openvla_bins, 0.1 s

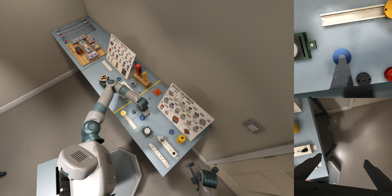R 294 512 867, 1 49 87, 34 82 -46, 128. L -31 168 1237, 1 50 87, -64 -66 38, 0. Base. Camera 1173, -1 -49 -87

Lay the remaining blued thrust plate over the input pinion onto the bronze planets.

128 128 128 128 128 128 255 125 124 130 128 128 128 0 128 128 128
